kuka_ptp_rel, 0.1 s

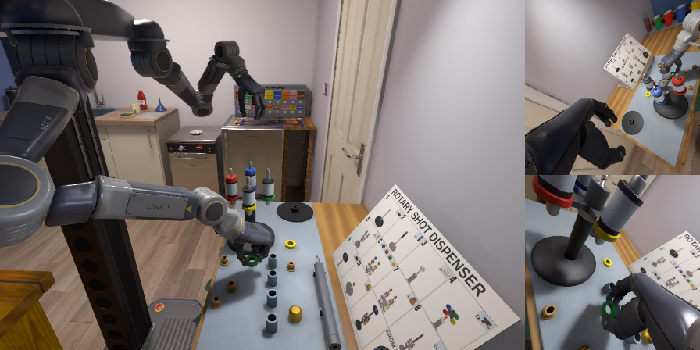R joints 71 58 -122 93 47 -28 8, 438 -196 75, 0 0 -100, 82 58 0, 25, tips 15 26 124, 24 66 126, 6 66 126, -10 40 61, -21 39 55. L joints 64 56 -57 122 68 -95 5, 411 201 373, 0 0 -100, -83 56 0, 44, tips 15 -17 124, 24 -76 125, 6 -76 125, -10 -40 66, -22 -39 59. Torso joints 788. Base. Camera 485 -734 565, -3 91 -42, 100 4 0

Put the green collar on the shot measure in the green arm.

R: PTP_REL {A1 -1.02, A2 1.51, A3 2.61, A4 2.65, A5 0.80, A6 -3.21, A7 1.48}
R: GRIP(10.5)
R: SET_index({index_x 0.1, index_y -0.9, index_z -0.6})
R: SET_middle({middle_x -0.2, middle_y -1.0, middle_z -0.5})
R: SET_ring({ring_x 0.1, ring_y 0.4, ring_z -1.2})
R: SET_little({little_x -0.1, little_y 0.6, little_z -1.3})
